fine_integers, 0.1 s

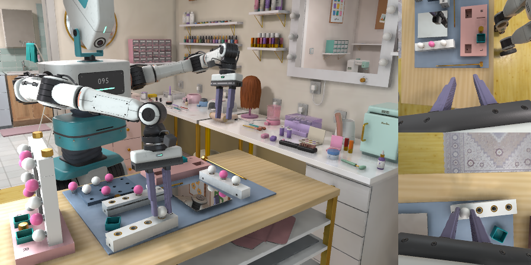R 670 -207 60, 16 -7 -98, -42 -91 -1, 27. L 501 305 206, 9 -23 -97, -99 11 -12, 47. Base. Camera 1273 -780 503, -61 74 -27, 77 64 1
66978,-20669,5967,30216,-6729,2728,2743,50083,30545,20570,20044,-22746,3565,4684,0,0,0

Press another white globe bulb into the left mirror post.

66984,-20671,4168,30223,-6707,2638,0,50209,30509,20534,20038,-22743,3541,4684,-4,3,1
